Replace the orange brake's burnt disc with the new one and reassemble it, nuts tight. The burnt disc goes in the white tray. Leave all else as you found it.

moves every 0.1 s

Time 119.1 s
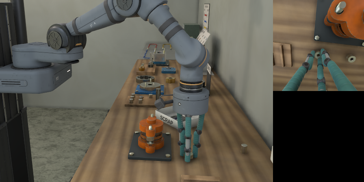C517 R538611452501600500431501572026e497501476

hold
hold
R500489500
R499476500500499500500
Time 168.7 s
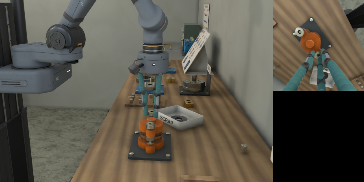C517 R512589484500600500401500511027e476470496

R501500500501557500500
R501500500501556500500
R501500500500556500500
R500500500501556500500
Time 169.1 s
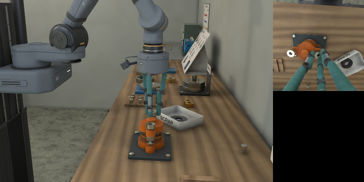C517 R512589484500600500445500583026e477470498

R500500500501556499500
R500500500500557500500
R500500500501557500500
R500500500501556499500
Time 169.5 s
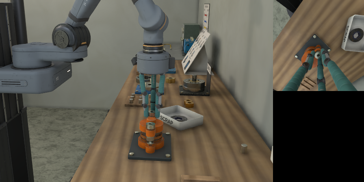C517 R513589484500600500528500596026e478470500

R500500500500557499500
R500500500500557499500
R500500500500557499500
R500500500500556499500
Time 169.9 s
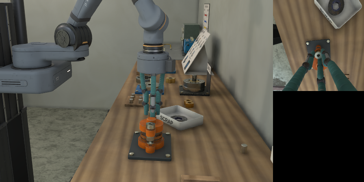C517 R513589484500600500591500541026e478471503

R500500500500556499500
R500500500500557499500
R500500500500557499500
R500500500500556499500
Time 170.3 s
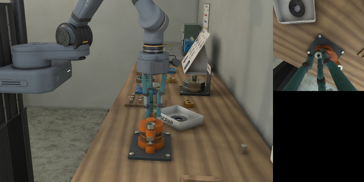C517 R513589484499600500590501457026e478472505

R500500500500557499500
R500500500500557499500
R500500500500556499500
R500500500500557499500
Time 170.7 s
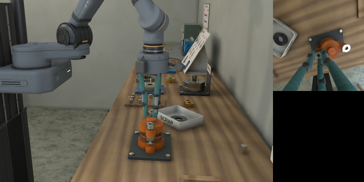C517 R513589484500600500526500403026e478473507

R500500500500556499500
R500500500500556499500
R500500500500553499500
R500500500500533499500
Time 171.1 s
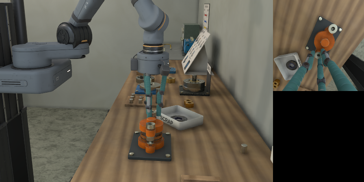C517 R513589484500600500449500414026e478475509

hold
hold
hold
R500500500500496499510
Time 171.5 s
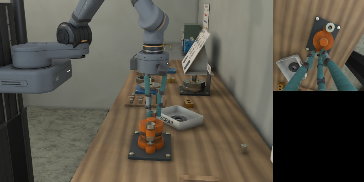C517 R513589484500600500446500416026e478475509

R500500500500489499508
R500500500500471500500
R501500500500453500500
R501500500500445500500
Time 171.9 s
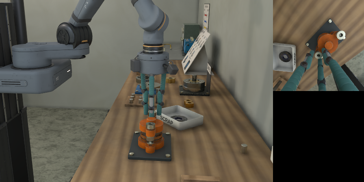C517 R513589484500600501496501400035e478474508

R500500500500443500500
R500499500500443500500
R500500500500443500500
R500500500500444499500
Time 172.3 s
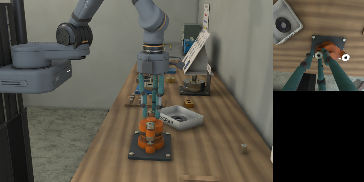C517 R513589484500600500574500433035e478473506

R500500500500444499500
R500500500500443500500
R500500500500443500500
R500500499500443500500
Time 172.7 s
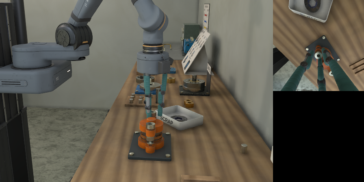C517 R513589484500600500599500513035e478472504

R500500500500444500500
R500500500500444500500
R500500500500443500500
R500500500500443500500
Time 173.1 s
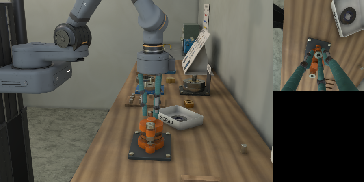C517 R513589484500600501554500584035e478471502

R500500500500444500500
R500500500500444500500
R500500500500444500500
R500500500500443500500
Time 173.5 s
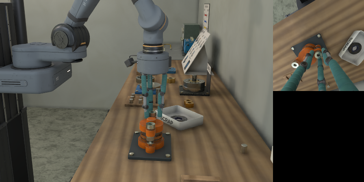C517 R513589484500600501470499596035e477470499

R500500500500443500500
R500500500500444500500
R500500500499444500500
R500500500499444500500
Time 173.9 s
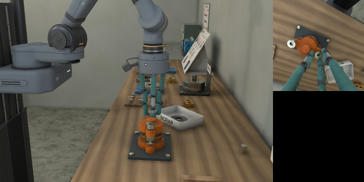C517 R513589484500600500408500539035e477470497

R500500500500443500500
R500500500500443500500
R500500500500444500500e499500498
R500500500500444500500
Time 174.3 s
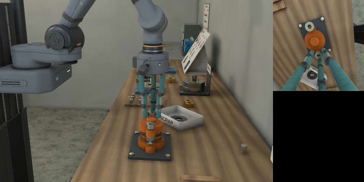C517 R513589484500600500411500455035e476470495

R501500501500447500500
R500500500500467500500
hold
hold
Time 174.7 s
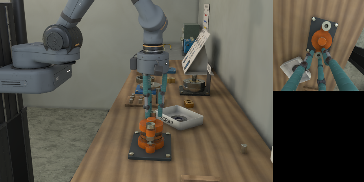C517 R513589484500600500436500424035e475470494

hold
R500500500500504500465
R500500500500511500500
R500500500500530500500
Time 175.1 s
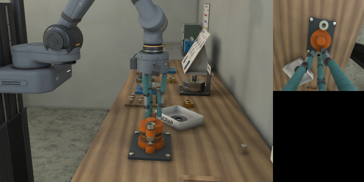C517 R512589484500600500425500434028e475470494

R500500500500548500500
R501500500500555500500
R501500500501556500500
R501500500501557500500
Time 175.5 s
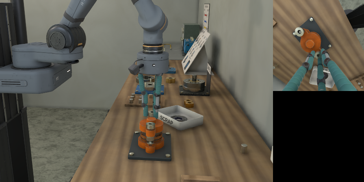C517 R512589484500600500401500511026e476470496

R501500500500557500500
R501500500500556500500
R501500500501556500500
R501500500501557499500
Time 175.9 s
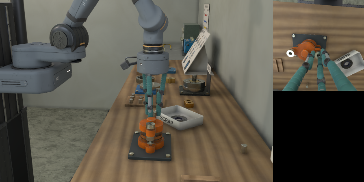C517 R512589484500600500444500583026e477470498

R500500500501557499500
R500500500501557499500
R500500500501557499500
R500500500501556499500
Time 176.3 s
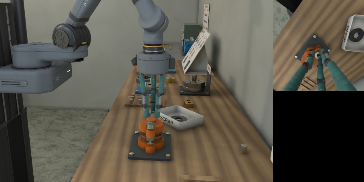C517 R513589484500600500528500596026e478471501

R500500500501556499500
R500500500500557499500
R500500500500557499500
R500500500500556499500
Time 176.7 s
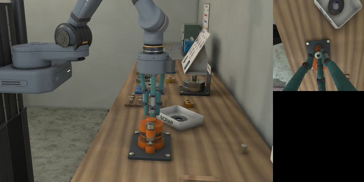C517 R513589484500600500591500541026e478471503

R500500500500556499500
R500500500500557499500
R500500500500557499500
R500500500500556499500
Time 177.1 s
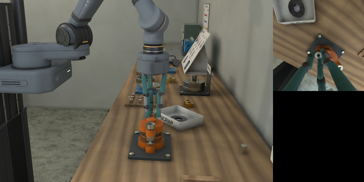C517 R513589484500600500590501457026e478472505

R500500500500556499500
R500500500500557499500
R500500500500557499500
R500500500500556499500
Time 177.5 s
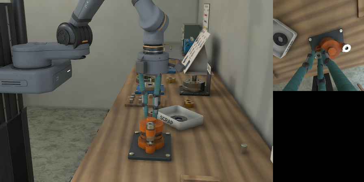C517 R513589484499600500525501403026e478474507

R500500500500556499500
R500500500500557499500
R500500500500553499500
R500500500500533499500
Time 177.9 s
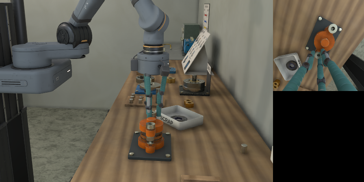C517 R513589484499600501448500414026e478475509

hold
hold
R500500500500500499500
R500500500500499499510
R500500500500496499509
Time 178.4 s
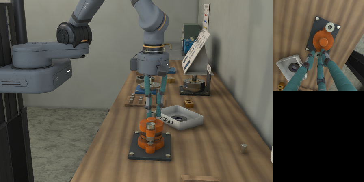C517 R513589484499600501445500416026e478475509

R500500500500490499500
R500500500500473500500
R500500500500457500500
R501500499500450500500
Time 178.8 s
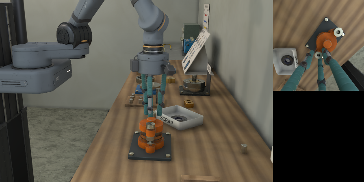C517 R512590484500600501482501402035e478474508

R501500500500449500500
R500500500500449500500
R500500500500449499500
R500500500500449499500
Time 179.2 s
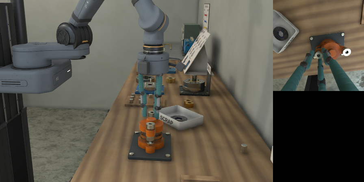C517 R513590484500600500557500418035e478473506

R500500500500449500500
R500500500500449500500
R500500500500449500500
R500500500500449500500
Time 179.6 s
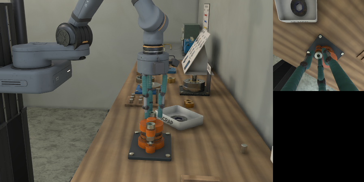C517 R513589484500600501598500482035e478472505

R500500500500453500500
R500500500500471500500
R500500500500490500500
hold
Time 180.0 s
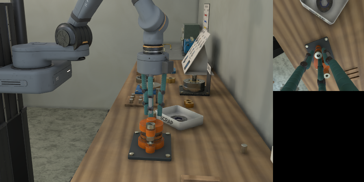C517 R513589484500600500596500528035e478472504

hold
R500500500500501500465
hold
hold
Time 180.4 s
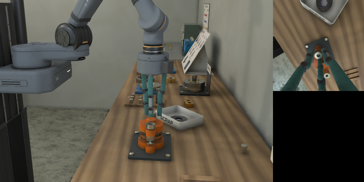C517 R513589484500600500596500527031e478472504

hold
R500500500
hold
hold
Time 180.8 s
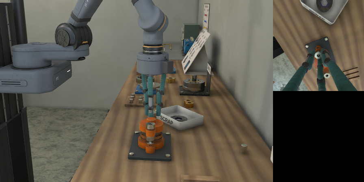C517 R513589484500600500596500527027e478472504

hold
R500500500500510500500
R500500500500527500500
R500500500500539500500
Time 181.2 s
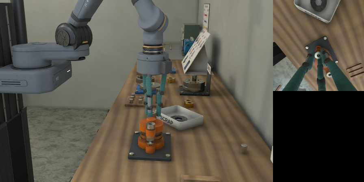C517 R513590484500600500600500508027e478472504

R500500500500543500500
R500500500500543500500
R500500500501543500500
R500500500501544500500
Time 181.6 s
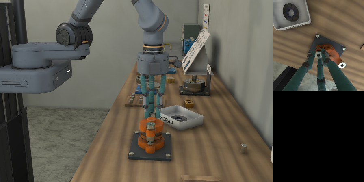C517 R513590484500600500583500445027e478473506

R500500500500544500500
R500500500500543500500
R500500500500544499500
R500500500501544499500
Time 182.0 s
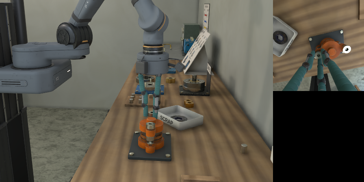C517 R513590484500600500532500405027e478474507

R500500500501544500500
R500500500500535500500
R500500500500518500500
hold
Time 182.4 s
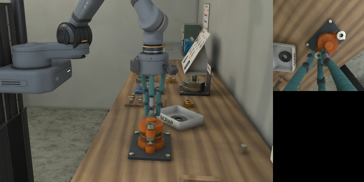C517 R513590484500600500485500401026e478474508

hold
R500500500500501500510
hold
hold
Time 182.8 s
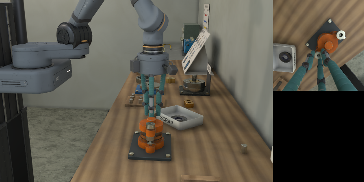C517 R513590484500600500484500401031e478474508

R500500500500500500500
hold
hold
R500489500
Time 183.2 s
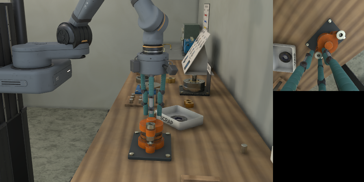C517 R512589484500600501484501401036e478474508

R500480499500497500500
R499479494500481500500
R499484488500463500500
R498487479500454500500
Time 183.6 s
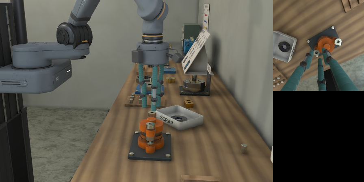C517 R512581480500600500522500403036e474471508

R497490473500452501500
R497493470500451501500
R497495468500450500500
R497499469500450500500
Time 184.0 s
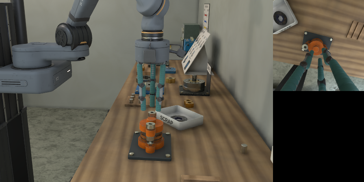C517 R511578467500600500583500444036e473470499

R497502472500451500500
R498507480500455500500
R499509487500461500500
R499506494500477499500
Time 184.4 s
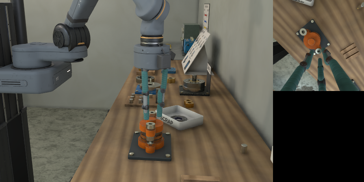C517 R510580459499600501600500504036e474472490

R500502498499492499500
hold
R500500501
R500502501
